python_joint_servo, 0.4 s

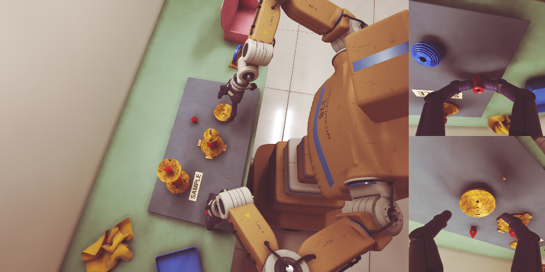R joints 120 19 -113 112 -61 -1 71, 435 -124 900, 33 13 -94, -37 93 0, 95, tips 0 -56 146, 0 55 146. L joints 115 37 -120 108 -62 -6 71, 469 277 850, 32 0 -95, -3 100 0, 13, tips 0 18 130, 0 -13 130. Torso joints 415. Base. Camera 393 382 1853, 11 -37 -92, -99 -9 -8
right.servo_j([2.101, 0.327, -1.969, 1.961, -1.065, -0.010, 1.243])
right.gripper.move(0.095)
right.move_thumb(0.000, -0.056, 0.146)
right.move_index(0.000, 0.055, 0.146)
left.servo_j([2.000, 0.639, -2.095, 1.880, -1.090, -0.111, 1.234])
left.gripper.move(0.013)
left.move_thumb(0.000, 0.018, 0.130)
left.move_index(0.000, -0.013, 0.130)
torso.move(0.415)
base.move(0.000, 0.000, 0.000)

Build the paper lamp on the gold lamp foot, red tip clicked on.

right.move_thumb(0.000, -0.057, 0.146)
right.move_index(0.000, 0.056, 0.146)
left.servo_j([2.096, 0.578, -2.016, 1.878, -1.166, 0.012, 1.238])
left.gripper.move(0.000)
left.move_thumb(0.000, 0.015, 0.128)
left.move_index(0.000, -0.008, 0.129)
